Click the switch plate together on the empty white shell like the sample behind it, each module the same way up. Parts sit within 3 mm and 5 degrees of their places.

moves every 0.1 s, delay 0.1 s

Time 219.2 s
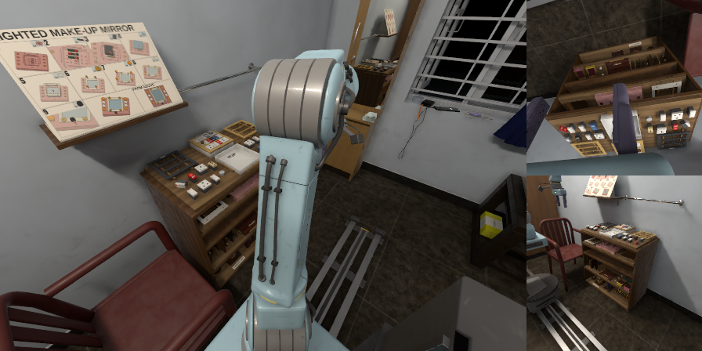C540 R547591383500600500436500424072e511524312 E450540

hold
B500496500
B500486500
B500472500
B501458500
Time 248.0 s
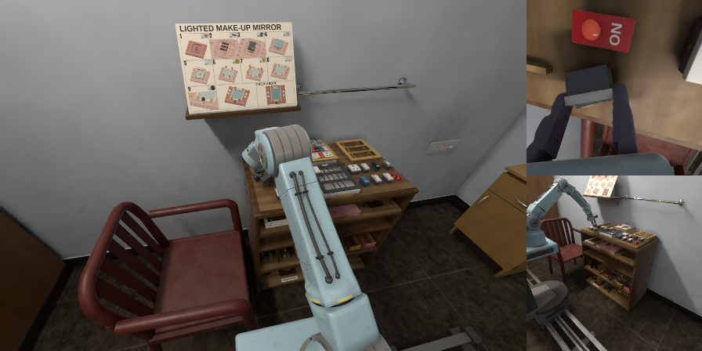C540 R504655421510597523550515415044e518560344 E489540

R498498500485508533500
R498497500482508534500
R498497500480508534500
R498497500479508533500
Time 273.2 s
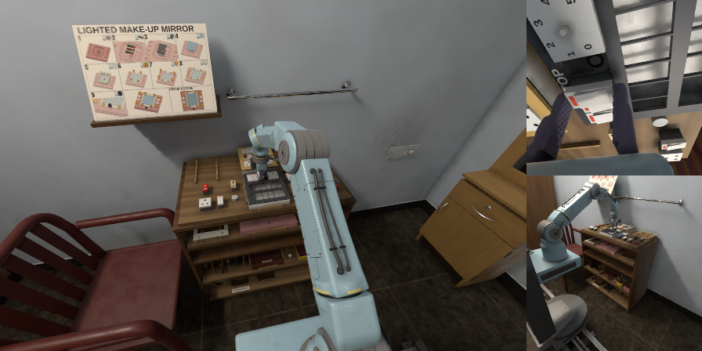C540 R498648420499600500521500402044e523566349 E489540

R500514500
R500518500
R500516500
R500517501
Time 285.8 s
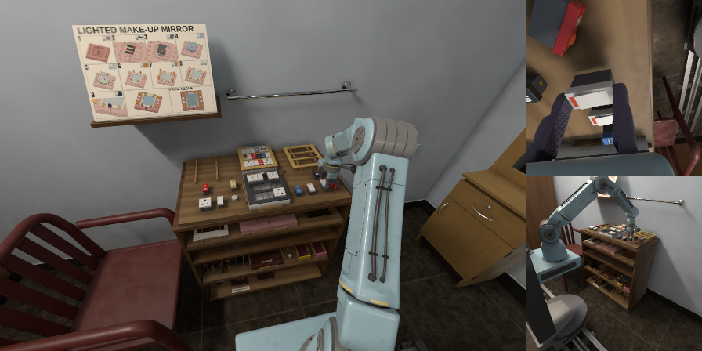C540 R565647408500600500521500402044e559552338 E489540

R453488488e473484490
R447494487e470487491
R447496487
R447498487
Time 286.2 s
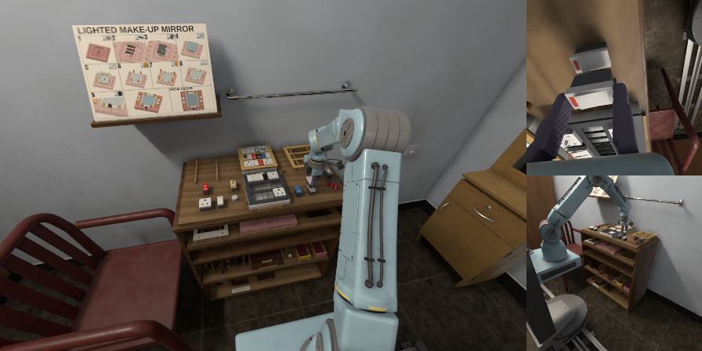C540 R545641403501600500521500402044e547546334 E489540

R447497487
R446497486
R447497486
R451498488
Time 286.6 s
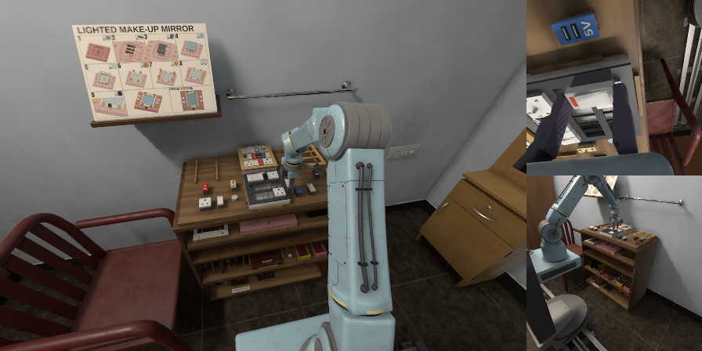C540 R522640397501600500521500402044e536543331 E489540

R455499489
R467500492
R480501495
R491501498
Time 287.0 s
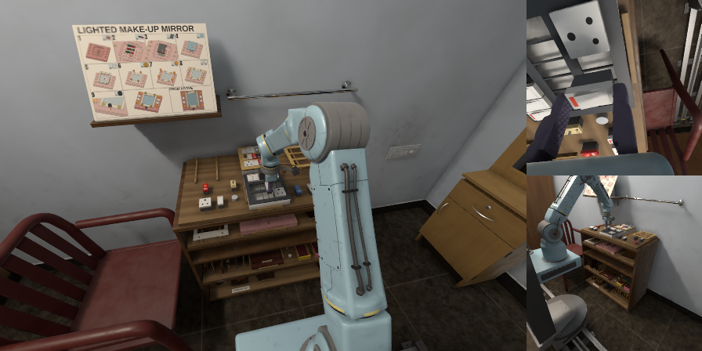C540 R504640393501600500521500402044e529543330 E489540

hold
hold
hold
R501508501
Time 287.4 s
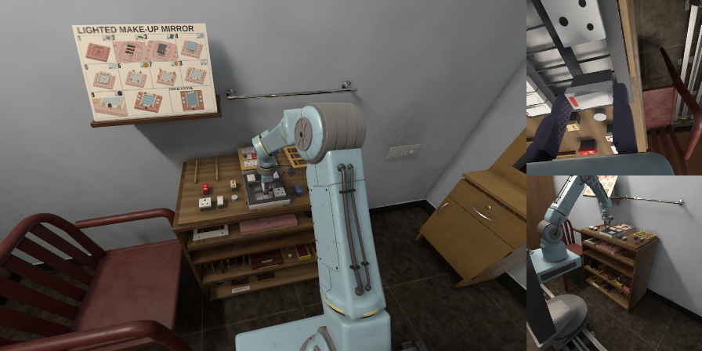C540 R503640393501600500521500402044e528543330 E489540

R502515501
R502518501500499501500
R501516500
R500510500500500500500
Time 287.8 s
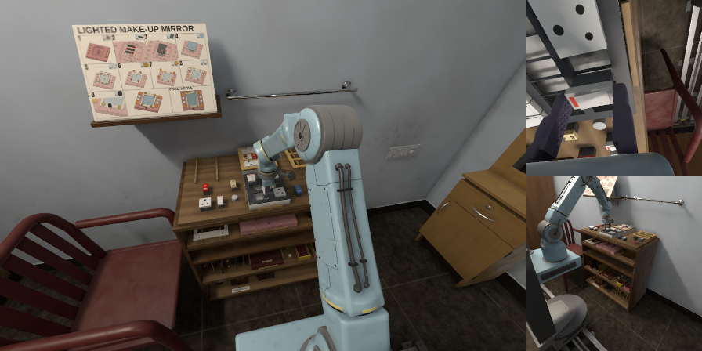C540 R504646393500600500522500402044e529546333 E489540

R500506500
hold
hold
R500506500
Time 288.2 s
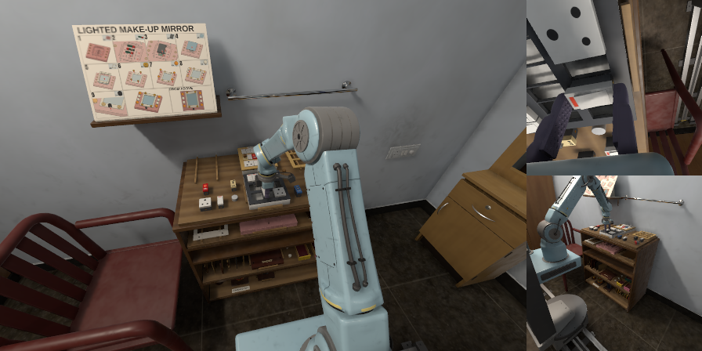C540 R504648393500600500521500402044e528547333 E489540

R500513500
R500518500
R500517500
R501517501
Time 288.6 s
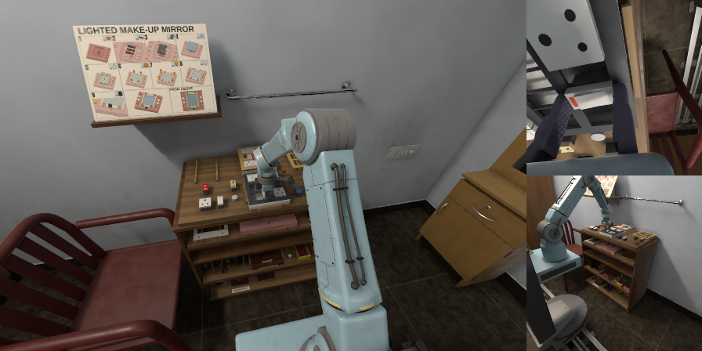C540 R504651394500600501521501402044e527548336 E489540

hold
R501517500
hold
R501516500
R501508500
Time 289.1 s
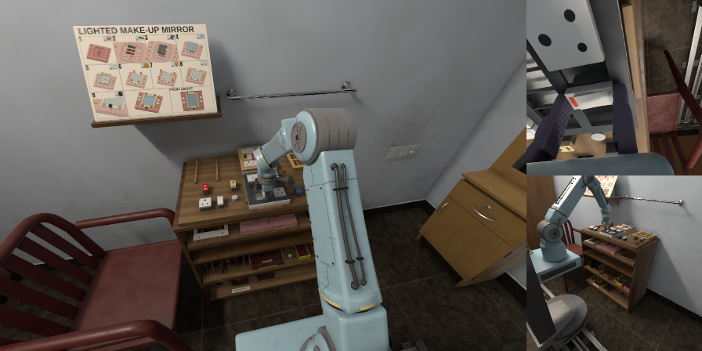C540 R504651393500600502521502402044e528548335 E489540

R501501500498500500510
R501499500498500500509
hold
R500499501
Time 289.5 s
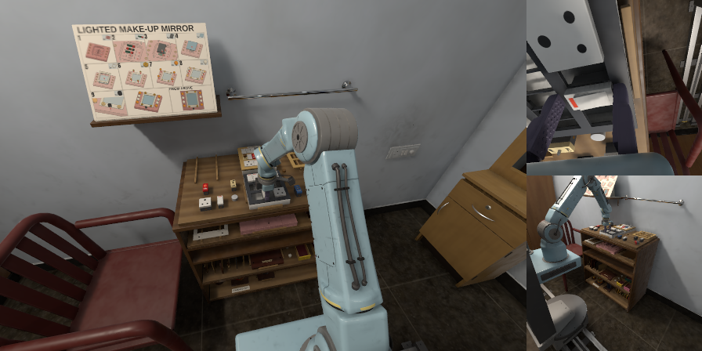C540 R504651393500600500521500402053e528548335 E489540

hold
R500494501
R498489500
R487486498
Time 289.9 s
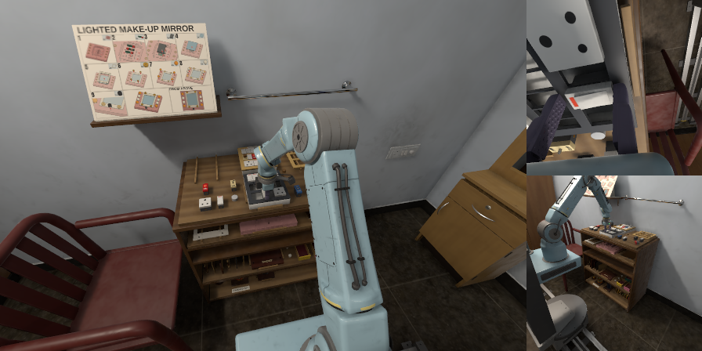C540 R504649393500600500521500402053e528547334 E489540

R473487496
R461493493
R455499493
R452502492
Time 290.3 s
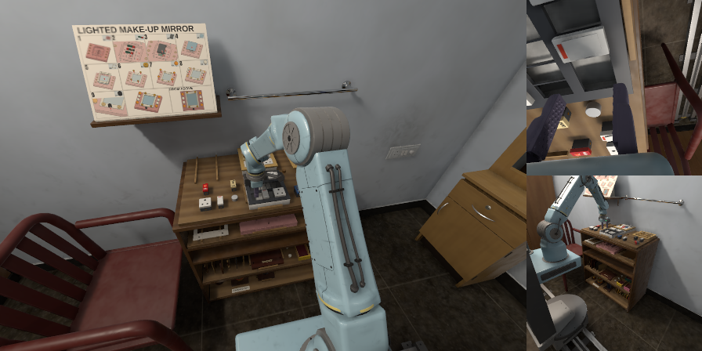C540 R489645390500600500521500402053e521547332 E489540

R451503492
R451502492
R451502492
R452502492
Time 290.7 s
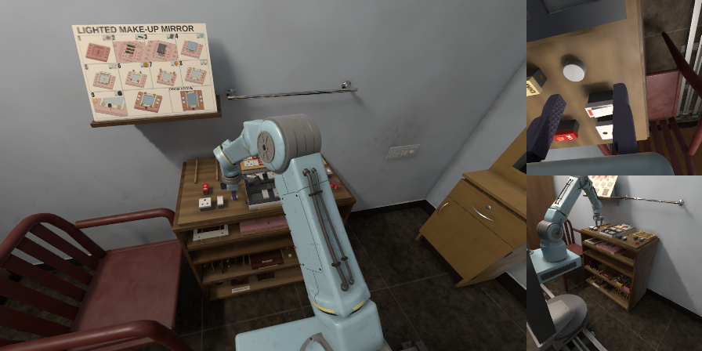C540 R467646387500600500521500402053e509551332 E489540

R452503492
R455502493e470513496
R462501493e474511496
R473501495e483509498
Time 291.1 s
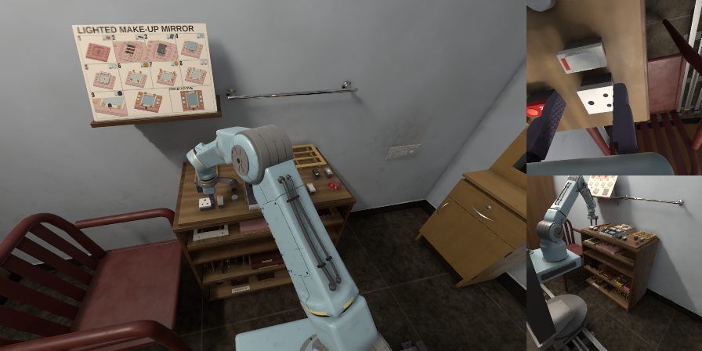C540 R448647384500600500521500402053e497557331 E489540

R483501497
R492501499
hold
hold
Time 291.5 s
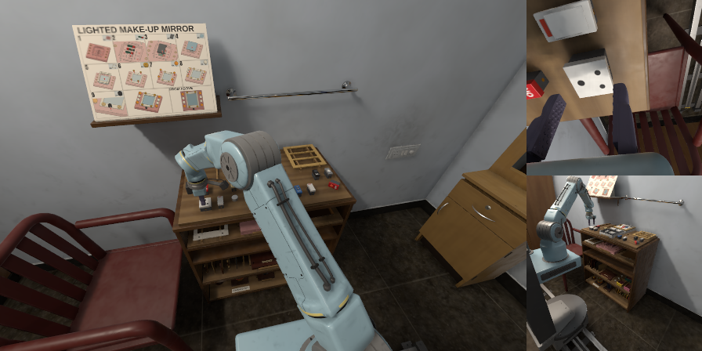C540 R444647383500600500521500402053e494559331 E489540

hold
hold
R500507501500501500500
R500514502
R500517502
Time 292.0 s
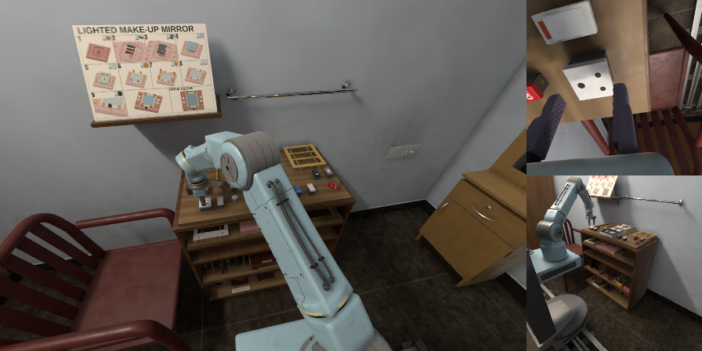C540 R444650383500600500520500402053e493560332 E489540

R500514501
R500509501
R500503501
hold
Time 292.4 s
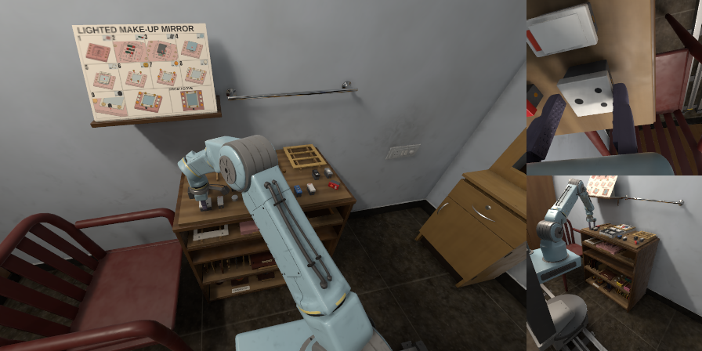C540 R444654384500600500520500402053e493562333 E489540

R500500500501500500482
R500500500
R500499500500500500500
hold
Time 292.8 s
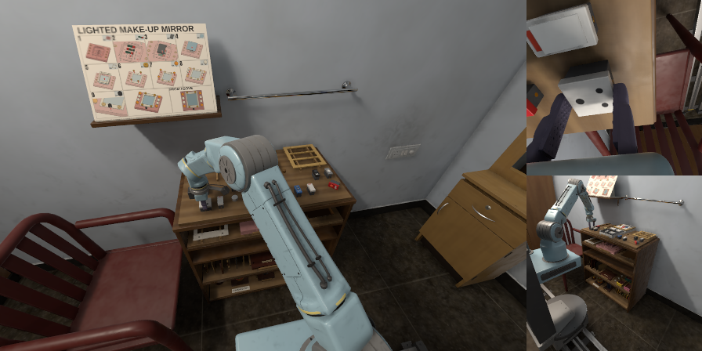C540 R444654384500600500520500402044e493562333 E489540

hold
hold
hold
hold
R501494500
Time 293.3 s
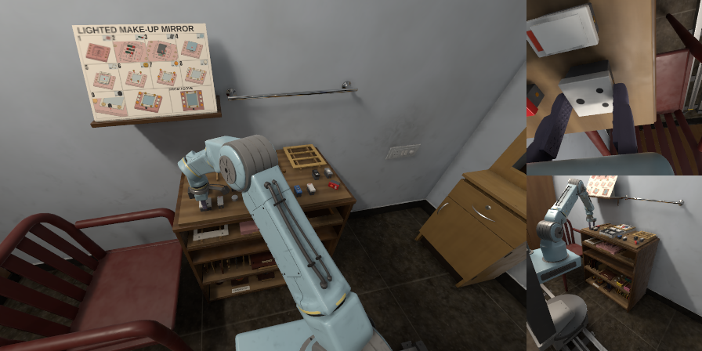C540 R444654384500600500520500402044e493562333 E489540

R503487501
R512477502
R523471503
R536475504
